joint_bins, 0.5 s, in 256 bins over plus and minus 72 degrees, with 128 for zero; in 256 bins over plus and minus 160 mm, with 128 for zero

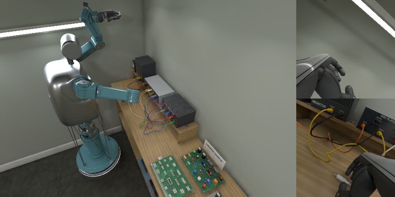R joints 82 32 -117 128 16 -82 136, 399 -81 838, 9 29 -95, 96 -28 0, 12, tips 18 28 107, 17 66 108, 6 44 74. L joints 117 -8 -32 91 42 -87 118, 388 -146 1545, 15 -97 -17, -98 -13 -13, 18, tips 17 -24 107, 17 -70 108, 7 -43 74. Torso joints 305. Base. Camera -25 -1127 1743, 42 66 -62, 83 -56 -4

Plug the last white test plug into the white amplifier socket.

124 126 126 119 125 131 131 21 128 130 128 129 125 128 128 128 128 128 128 128 128 128 128 128 48 128 128 128 128 128 128 128 128 128 129 128 128 128
